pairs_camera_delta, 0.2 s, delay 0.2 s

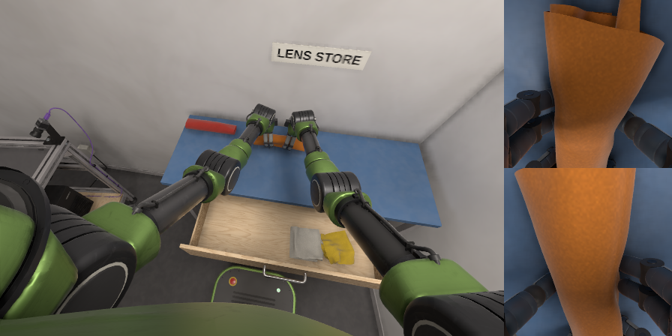R 169 -128 1020, -15 48 86, -21 84 -50, 51, tips 0 -34 145, 12 34 146, -12 34 146. L 88 -138 1026, 15 53 83, 14 -85 51, 39, tips 0 27 144, 12 -30 146, -12 -29 146. Base. Camera 1670, 0 -51 -86

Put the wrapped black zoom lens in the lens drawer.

R: position x=+0 y=+0 z=+1 grip=-29 thumb thumb_x=+0 thumb_y=+12 thumb_z=-3 index index_x=+0 index_y=-10 index_z=-1 middle middle_x=+0 middle_y=-11 middle_z=-2 | L: position x=+1 y=-1 z=+1 grip=+4 thumb thumb_x=+0 thumb_y=+5 thumb_z=+1 index index_x=+0 index_y=+0 index_z=+1 middle middle_x=+0 middle_y=-1 middle_z=+1 | base forward=+0 left=+0 turn_left=+0.0
